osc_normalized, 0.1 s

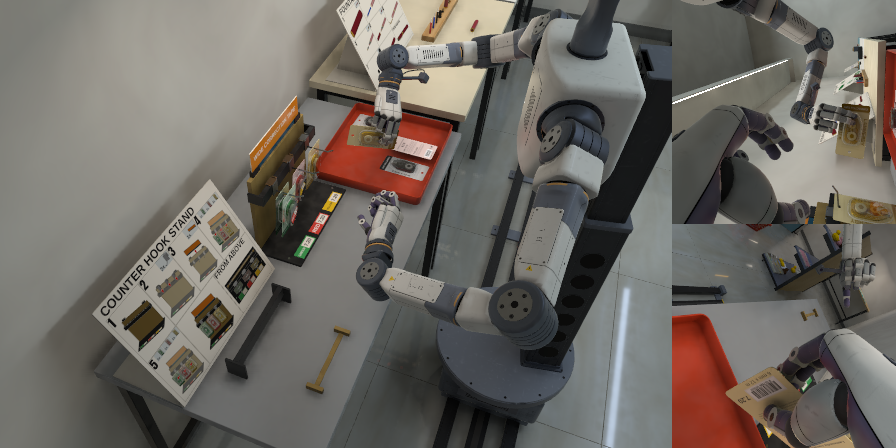R 470 -160 157, 23 25 -94, -34 93 16, 12, tips 17 32 124, 23 60 125, 6 59 124, -10 43 56, -22 42 51. L 451 188 217, 58 -77 -26, 60 63 -49, 49, tips 15 -15 124, 24 -79 125, 6 -80 125, -10 -40 66, -22 -39 60. Base. Camera 343 1162 1182, 14 -68 -72, -98 -19 0

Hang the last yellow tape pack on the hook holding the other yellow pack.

[-0.053, 0.090, 0.015, 0.095, -0.058, 0.118, 0.99, 0.000, 0.000, 0.000, 0.004, 0.012, 0.000, 0.000, 0.000, 0.000, 0.000, 0.000, 0.000, 0.000, 0.000, 0.000, -0.042, -0.176, -0.005, -0.032, 0.075, 0.009, -0.03, 0.000, 0.000, 0.000, 0.000, 0.000, 0.000, 0.000, 0.000, 0.000, 0.000, 0.000, 0.000, 0.000, 0.000, 0.000, 0.000, 0.000, 0.000]
